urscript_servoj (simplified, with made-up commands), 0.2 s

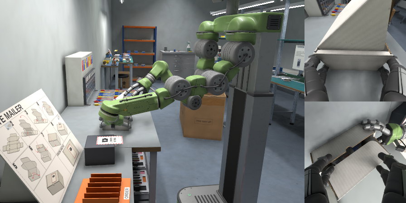R joints -14 -3 19 124 148 114 99, 541 -57 130, 69 27 -68, 26 78 57, 112, tips 18 -64 146, 18 64 146, -18 64 147, -18 -65 146. L joints 6 40 32 9 96 -119 24, 622 46 39, -12 -84 -53, -99 14 0, 126, tips 19 74 145, 18 -80 141, -18 -77 145, -18 69 148. Torso joints 622. Base. Camera 639 1260 478, -16 -95 -26, -99 16 3
right: servoj([-0.2499, -0.0470, 0.3336, 2.1649, 2.5749, 1.9892, 1.7200])
right: rq_move(28)
right: set_thumb([0.018, -0.064, 0.146])
right: set_index([0.018, 0.064, 0.146])
right: set_middle([-0.018, 0.064, 0.147])
right: set_ring([-0.018, -0.065, 0.146])
left: servoj([0.1044, 0.6948, 0.5565, 0.1492, 1.6815, -2.0761, 0.4245])
left: rq_move(0)
left: set_thumb([0.019, 0.074, 0.145])
left: set_index([0.018, -0.080, 0.141])
left: set_middle([-0.018, -0.077, 0.145])
left: set_ring([-0.018, 0.069, 0.148])
set_torso([0.622])
set_base([0.000, 0.000, 0.0000])

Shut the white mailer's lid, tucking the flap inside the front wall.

right: servoj([-0.2546, 0.0074, 0.3695, 2.0948, 2.4869, 2.1132, 1.7424])
right: rq_move(29)
right: set_middle([-0.018, 0.063, 0.146])
right: set_ring([-0.018, -0.064, 0.146])
left: servoj([0.1032, 0.7014, 0.5481, 0.1492, 1.6797, -2.0789, 0.4193])
left: rq_move(6)
left: set_thumb([0.020, 0.071, 0.146])
left: set_index([0.018, -0.071, 0.145])
left: set_middle([-0.019, -0.049, 0.152])
left: set_ring([-0.019, 0.040, 0.152])
set_base([0.000, 0.000, -0.0005])
